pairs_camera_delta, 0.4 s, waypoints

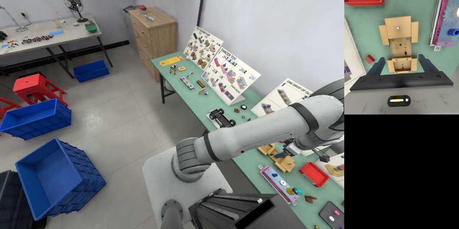R 644 217 676, 1 56 83, -83 47 -30, 95. Base. Camera 757, 0 -56 -83

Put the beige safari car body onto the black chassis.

position x=+1 y=+31 z=+51 rotation rx=+0.0 ry=-0.1 rz=+0.0
